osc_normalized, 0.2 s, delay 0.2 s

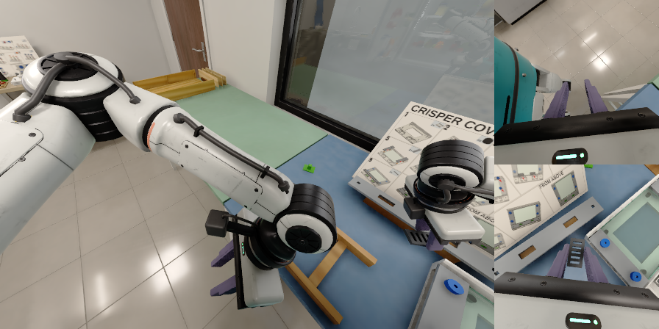R 319 -430 94, -6 -50 -86, -99 14 -1, 35. L 227 63 94, -7 49 -87, 99 14 0, 38. Base. Camera 152 2 497, 71 2 -71, 2 -100 0

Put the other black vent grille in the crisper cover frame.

[0.000, 0.000, 0.000, 0.000, 0.006, -0.007, 0.99, 0.000, 0.000, 0.000, 0.000, 0.000, 0.000, 0.40, -0.067, 0.005, -0.201]
